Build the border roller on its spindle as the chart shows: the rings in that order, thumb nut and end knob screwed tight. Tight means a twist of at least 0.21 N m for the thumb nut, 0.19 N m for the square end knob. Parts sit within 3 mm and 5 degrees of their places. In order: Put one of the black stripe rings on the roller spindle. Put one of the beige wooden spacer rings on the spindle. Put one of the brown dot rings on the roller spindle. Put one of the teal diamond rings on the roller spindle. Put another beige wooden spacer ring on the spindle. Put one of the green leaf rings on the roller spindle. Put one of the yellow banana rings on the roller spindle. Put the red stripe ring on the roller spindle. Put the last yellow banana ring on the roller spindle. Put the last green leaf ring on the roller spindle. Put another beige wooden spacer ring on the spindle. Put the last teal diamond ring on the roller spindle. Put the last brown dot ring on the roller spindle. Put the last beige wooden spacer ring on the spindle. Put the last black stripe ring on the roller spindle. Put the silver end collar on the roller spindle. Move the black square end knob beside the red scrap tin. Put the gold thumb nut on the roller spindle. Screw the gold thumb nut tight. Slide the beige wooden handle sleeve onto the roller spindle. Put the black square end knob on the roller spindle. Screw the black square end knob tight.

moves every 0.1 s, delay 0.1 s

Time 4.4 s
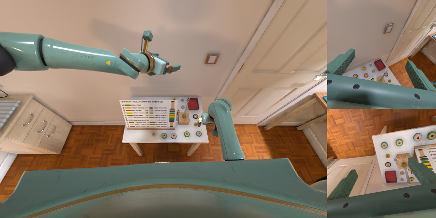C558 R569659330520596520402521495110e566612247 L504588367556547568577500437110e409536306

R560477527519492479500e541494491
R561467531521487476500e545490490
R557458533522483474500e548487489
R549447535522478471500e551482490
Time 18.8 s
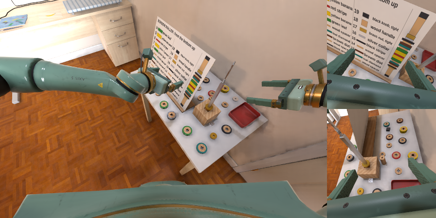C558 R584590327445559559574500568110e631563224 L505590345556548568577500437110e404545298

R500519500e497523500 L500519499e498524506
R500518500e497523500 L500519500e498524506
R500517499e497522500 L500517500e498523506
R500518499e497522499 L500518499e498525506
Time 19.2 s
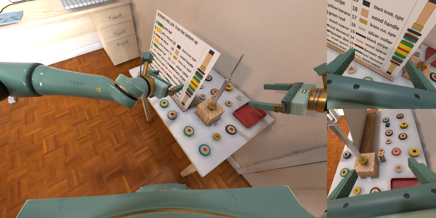C558 R585590323445559559574500568110e630564219 L505589340556548568577499437110e404546297

R499519499e497523499 L500518499e498526507
R499519500e497524500 L500519499e498527507
R500517500e496524500 L500517500e498526507
R500512499e496522500 L500513499501500500500e498523507
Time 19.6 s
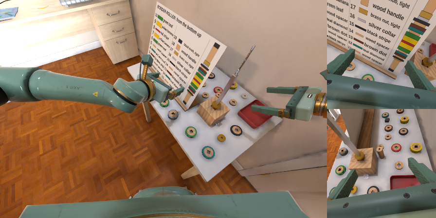C558 R585588318445559559574500567110e628565214 L505588335556548568577500437110e403548295

R500508499e497516499 L500508499e499517505
R500504499501500500500 Le499510502
hold
L500500499
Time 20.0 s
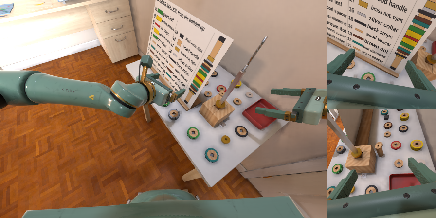C558 R585586315445558560574500567110e628566212 L505586333556547568577500437110e402549294

hold
hold
R499501499500500500460
R498505496499498500460
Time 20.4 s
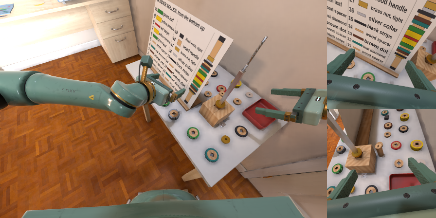C558 R585587315445558560574500568102e628566212 L505586333556547568577500437110e403549294

R497510492498496499461
R495517488497494497500
R492524484497493496500
R490529481496491496500
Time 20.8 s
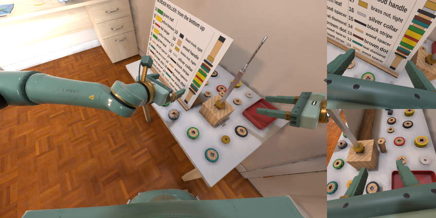C558 R583592312443562554569500572063e627565210 L505586333556547568577500437110e403549294

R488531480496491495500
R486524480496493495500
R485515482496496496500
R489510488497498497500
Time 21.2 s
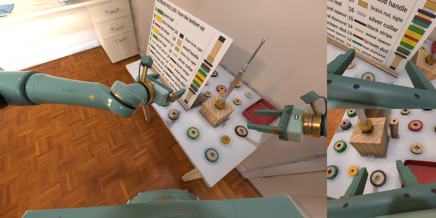C558 R577604303442569544560500580063e627564208 L505586333556547568577500437110e403549294

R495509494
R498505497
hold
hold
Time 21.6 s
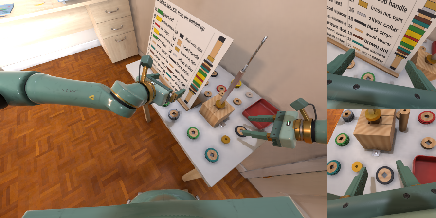C558 R575607301443570543560500580063e627564208 L505586333556547568577500437110e402549294

R500500500
R501502500
R502509497
R502518494
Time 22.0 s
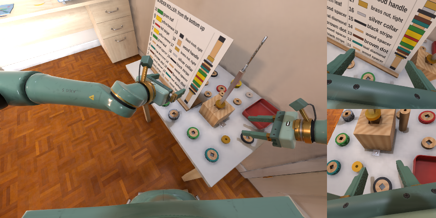C558 R576608301443570542560500580063e627564208 L505586333556547568577500437110e403549294

R502522494
R502521496
R501515498
R501509499
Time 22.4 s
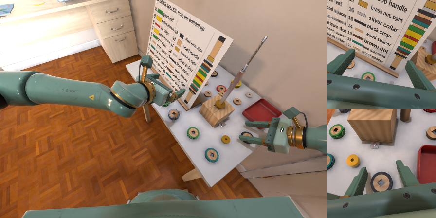C558 R576617299443570542560500580063e625566206 L505586333556547568577500437110e403549294

hold
hold
R500500500500500500460
R500500500500500500460
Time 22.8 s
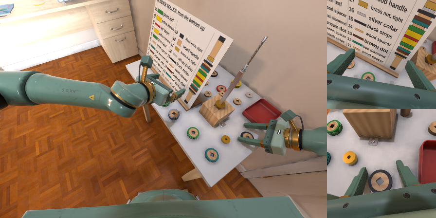C558 R577618299443570543560500580063e625566206 L505586333556547568577500437110e403549294

R500500500500500500460
R500501499499500500476
hold
R500500500
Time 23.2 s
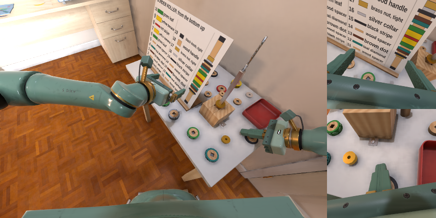C558 R576618299443570542560500580000e625566206 L505586333556547568577500437110e403549294

R500498500
R500495500
R499489501501499500500
R497481503501497500500
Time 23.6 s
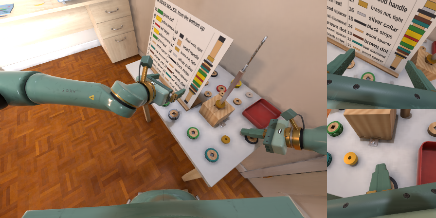C558 R576616299443570542559500581000e626566206 L505586333556547568577500437110e403549294

R495473507500494500500
R492467512500490500500
R490462516500486500500
R488458518500484500500
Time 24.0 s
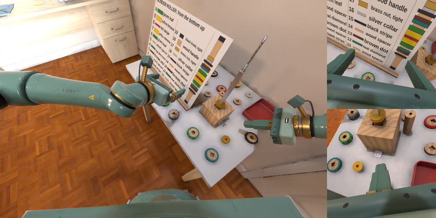C558 R573600305437571532544500590000e631560217 L505586333556547568577500437110e403549294

R487456518500483500500
R488455516500483500500
R489453513500485500500
R491452511500487501500 L500499499
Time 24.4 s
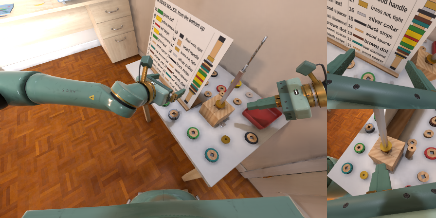C558 R568580311432571516522500598000e636545235 L505586333556547568577500437110e403549294

R492451507500488501500
R493450504500490501500
R494450502501493500500
R495450501501494500500
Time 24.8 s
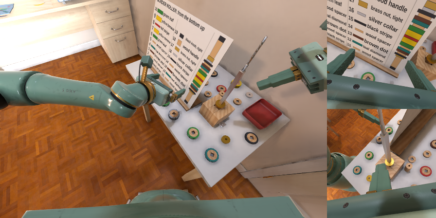C558 R565559313430571507509499600000e636530244 L506586333556547568577500437110e403549294

R494449499500495501500
R493449499500496501500
R490451502500497500500e492472512
R486453505500498500500
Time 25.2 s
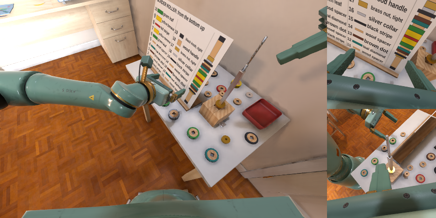C558 R562539313430571503504499600000e633517249 L506586333556547568577500437110e403549294

R481462509
R478474514500499501500
R480489515
R486502511
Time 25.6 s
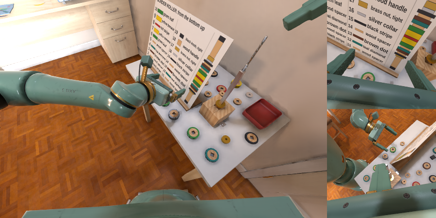C558 R554528318430571501502500600000e627504256 L506586333556547568577500437110e403549294

R493507506
hold
hold
hold
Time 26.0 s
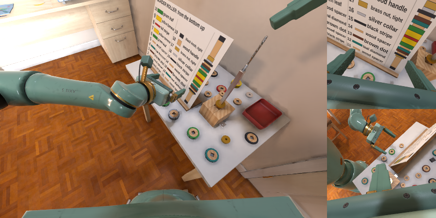C558 R552530320429571501502500600000e626504258 L506586333556547568577500437110e403549294

R504506498500500499540
R508514497500500499540
R512523495501500499540
R516530492501499499525
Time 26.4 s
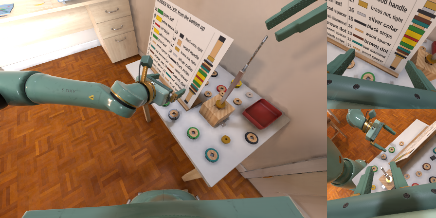C558 R555535319430571502502499600047e628508256 L506586333556547568577500437110e403549294

R519537490500497499500
R521542488499496499500
R519545486500495499500
R516546483500493499500
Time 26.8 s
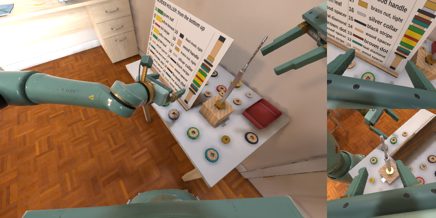C558 R563553314431572498496499600062e633519250 L506586333556547568577500437110e402549294

R514545481500490499500
R512545479500487499500
R510545477500485500500
R511545476499484500500
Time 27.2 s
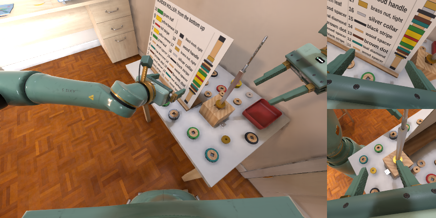C558 R569573306432572486478499598062e635528247 L506586333556547568577500437110e403549294

R514544477499483500500
R517543479500483500500
R520543480500483500500e497499510
R521542481499484500500e496499514 Le500501500
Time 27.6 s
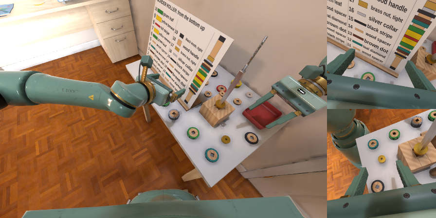C558 R577595295438571467452499588062e635528250 L506586333556547568577500437110e403549294

R518538485499487500500
R515532488500490500500
R511524492500493500500
R506516496501496499500
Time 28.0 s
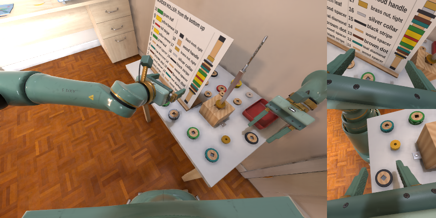C558 R582607291442570458441500581062e633528257 L506586333556547568577500437110e403549294

R502508498
hold
R500499500500500500500
hold
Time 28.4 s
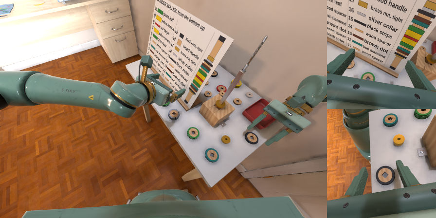C558 R583609291443571458440499580062e632528258 L506586333556547568577500437110e403549294

hold
R500515501
R500528502
R500523502
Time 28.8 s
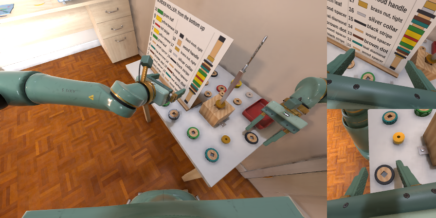C558 R583615291443571457440500580062e630529263 L506586333556547568577500437110e403549294

R501510501
R501503500
R500501499
hold
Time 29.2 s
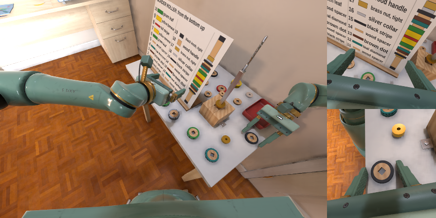C558 R583618292443571458440499580062e630529264 L506586333556547568577500437110e403549294

R499499500500500500460
R500499500500500500460
R500500500500500500460
R500500499500500500490
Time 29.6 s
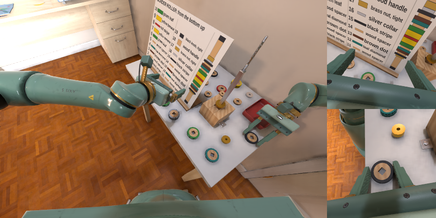C558 R583618292443571458440500580049e630529264 L506586333556547568577500437110e403549294

R500499499500500500490
R499496499500500500490
R499492500
R498485501500501500500
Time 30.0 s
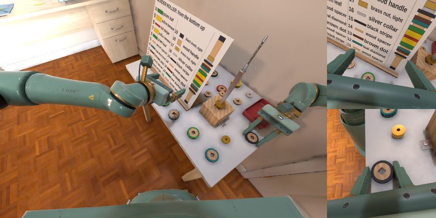C558 R583616292443571458440499580049e630529263 L506586333556547568577500437110e403549294

R496477502500502500500
R492468504500503500500
R488462507500504500500
R485457510500505500500
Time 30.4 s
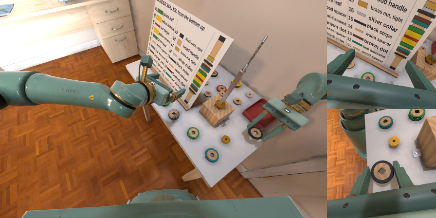C558 R579601294442571461444499583049e632526257 L506586333556547568577500437110e402549294

R483454511499507500500
R482453511499508501500e504498489
R482453512500508501500
R483452512500509501500
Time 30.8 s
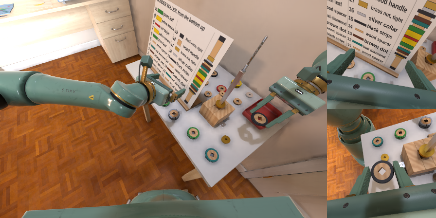C558 R572582300438571469454499589049e633525253 L506586333556547568577500437110e402549294

R483452512500510501500
R485452512499510501500
R488451512499510500500
R491450512500511500500
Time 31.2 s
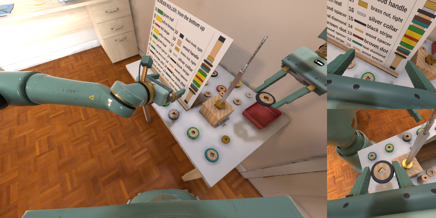C558 R566563304434571477467500594049e633520252 L506586333556547568577500437110e403549294

R493450511500512501500
R494451512500513501500
R493451513500514500500
R489453516501515500500e495484502
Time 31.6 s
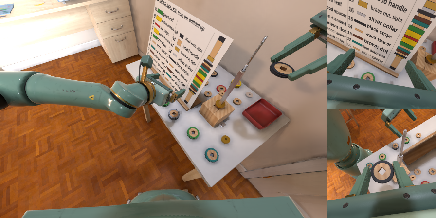C558 R563539311430571492488500599049e632514250 L506586333556547568577500437110e403549294

R484457519501516500500
R479469520500514501500
R476482518500512501500
R481495513501508501500
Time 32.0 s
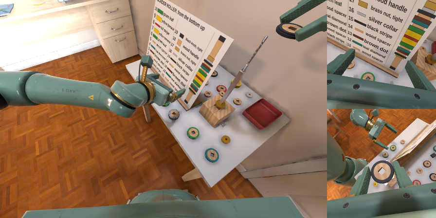C558 R555528318430571504506500600049e628505254 L506586333556547568577500437110e403549294

R488504508501505501500
R494505503
hold
hold
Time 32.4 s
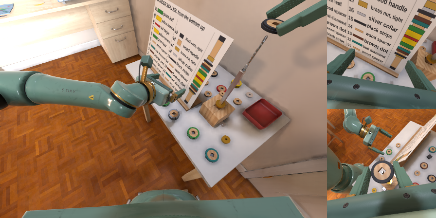C558 R552529320430571508511500599049e627504255 L506586333556547568577500437110e403549294

hold
R499505499
R497509498
R497510498
R499511499
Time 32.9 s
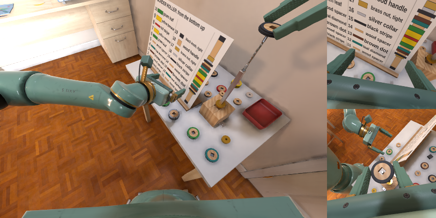C558 R551532319430571508511499599049e628505255 L506586333556547568577500437110e403549294

R500523500
R500536500
R500542500
R501541499
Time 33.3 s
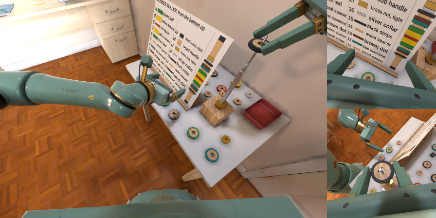C558 R551544320430571508510500599049e629510255 L506586333556547568577500437110e403549294

R500532499
R500522499
R500518499
R500520499
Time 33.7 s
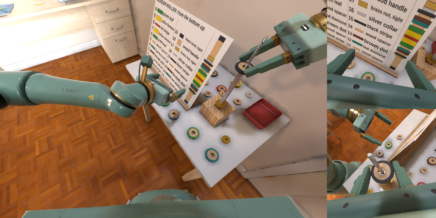C558 R551558320430571508510500599049e630514256 L506586333556547568577500437110e403549294

R500529500
R500540500
R500547500
R501549500
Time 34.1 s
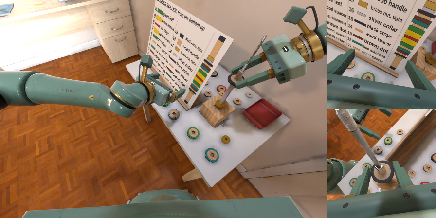C558 R551571320429571507510500599049e630517259 L506586333556547568577500437110e403549294

R501549499
R500545499
R500535500
R500524500
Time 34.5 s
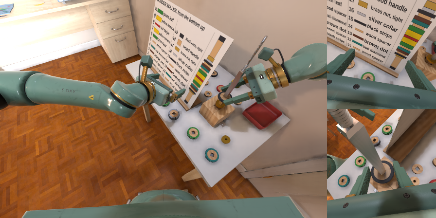C558 R551592320429570507510500599049e629522264 L506586333556547568577500437110e403549294

R500511499
hold
R500500500
R500500500
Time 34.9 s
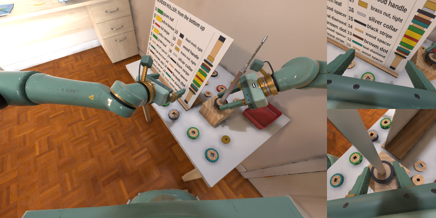C558 R551596320429570508510500599049e629523265 L506586333556547568577500437110e403549294

R500500500500500500514
hold
hold
hold
R501498499
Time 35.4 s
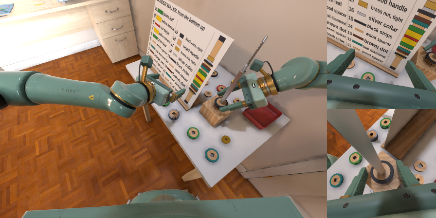C558 R551596320429570508511500599063e629523265 L506586333556547568577500437110e403549294

R507496498
R513492498500500499500e507505485
R521485497500502498500e510504479
R526478496499504496500e511503471
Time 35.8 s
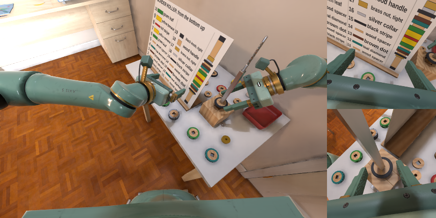C558 R556593319430571509512499599063e631525259 L506586333556547568577500437110e403549294

R527471494499507494500
R527470493499511493486
R528480493499513495500e509536463
R529493493499514498500e504551464
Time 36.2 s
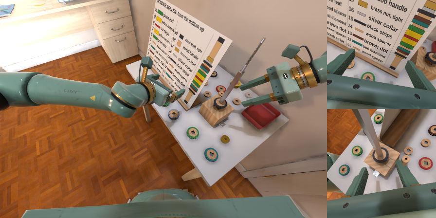C558 R570582316439577519529499596049e636533244 L506586333556547568577500437110e403549294

R530511498500515502500
R528525505502515505500
R524533515503516505500
R517533526503516504500
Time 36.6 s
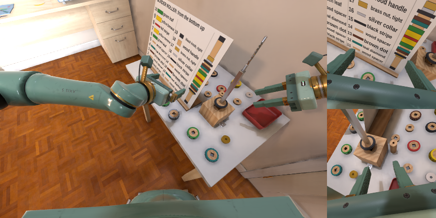C558 R581593321440572535550499587049e635552232 L505586333556547568577500437110e402549294

R510530532502516502500
R506527533501515501500e501492521
R504524530501513500500e498504520
R503520526501511500500
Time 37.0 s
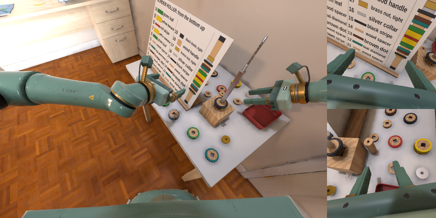C558 R583604334447570547566500575049e635551239 L506586333556547568577500437110e403549294

R501516518500508500500
R500513511500505499500
R499507505
hold
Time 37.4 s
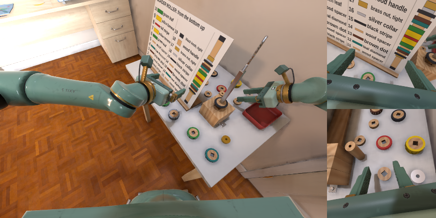C558 R583609338450571550571499571049e632559242 L506586333556547568577500437110e403549294

hold
hold
R500514499
R500527499
R500523500
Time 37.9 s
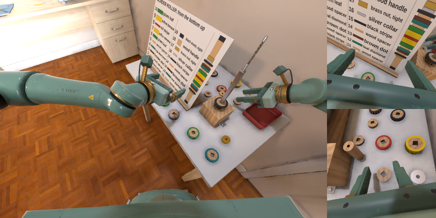C558 R583614338450571550571499571049e631562242 L506586333556547568577500437110e403549294

R500511500
hold
hold
R500500500500500500460
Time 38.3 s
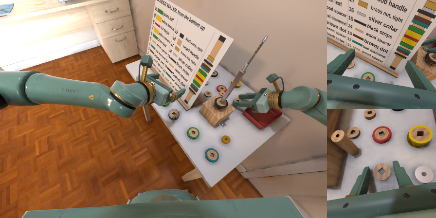C558 R583617338450571550571499571049e630564242 L506586333556547568577500437110e403549294

R500500500500500500460
R500499499500500501460
hold
hold
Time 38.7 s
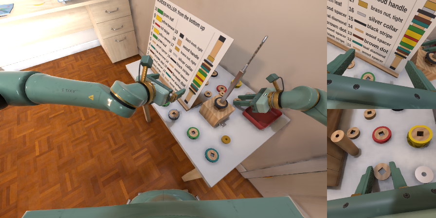C558 R583618338450570550571500571035e630564242 L506586333556547568577500437110e402549294

R500496500
R499491500
R497483500500499499500
R494475499500497499500
